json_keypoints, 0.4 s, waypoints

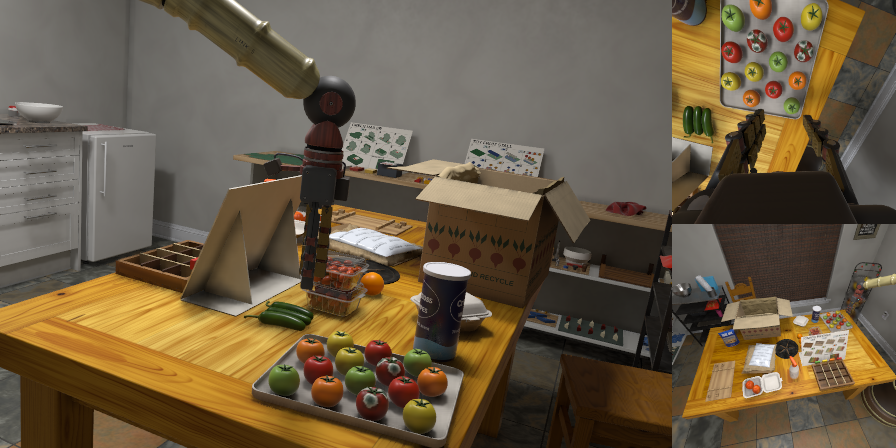R 558 -600 999, -1 1 -100, -85 -53 0, 62. Base. Camera -210 -1186 1302, 80 56 -22, 60 -80 11
{"arm": {"points": [559.0, -600.2, 1118.6, 593.1, -578.0, 998.6, 523.4, -621.2, 998.7]}, "base": [0.0, 0.0, 0.000]}

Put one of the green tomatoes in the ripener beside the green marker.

{"arm": {"points": [559.1, -600.2, 1019.8, 593.4, -578.2, 899.7, 523.7, -621.4, 899.9]}, "base": [-0.1, -0.3, 0.000]}
